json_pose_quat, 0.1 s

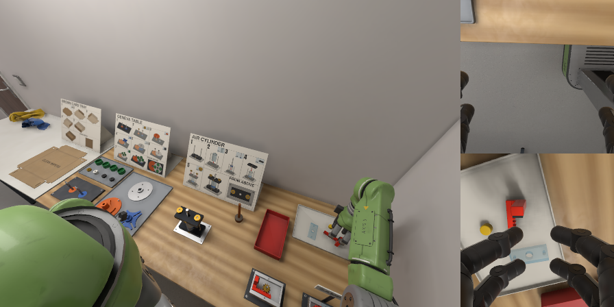R 552 -229 116, -2 0 -100, -96 28 2, 26, tips 18 -21 147, 18 21 146, -18 20 146, -18 -20 146. L 153 444 170, 0 0 -100, 0 -100 0, 126, tips 18 74 147, 18 -74 147, -18 -74 147, -18 74 147. Base. Camera 110 34 788, 69 30 -66, 40 -92 0
{"right": {"position": [0.552, -0.229, 0.116], "rotation": [0.006, 0.602, -0.799, -0.007], "gripper": 0.026, "thumb": [0.018, -0.021, 0.147], "index": [0.018, 0.021, 0.146], "middle": [-0.018, 0.020, 0.146], "ring": [-0.018, -0.020, 0.146]}, "left": {"position": [0.153, 0.444, 0.170], "rotation": [0.000, -1.000, 0.000, 0.000], "gripper": 0.126, "thumb": [0.018, 0.074, 0.147], "index": [0.018, -0.074, 0.147], "middle": [-0.018, -0.074, 0.147], "ring": [-0.018, 0.074, 0.147]}, "base": [0.000, 0.000, 0.000]}

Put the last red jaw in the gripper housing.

{"right": {"position": [0.572, -0.247, 0.097], "rotation": [-0.001, 0.590, -0.807, 0.000], "gripper": 0.025, "thumb": [0.018, -0.022, 0.146], "index": [0.018, 0.020, 0.146]}, "left": {"rotation": [0.001, -1.000, 0.000, 0.000]}}
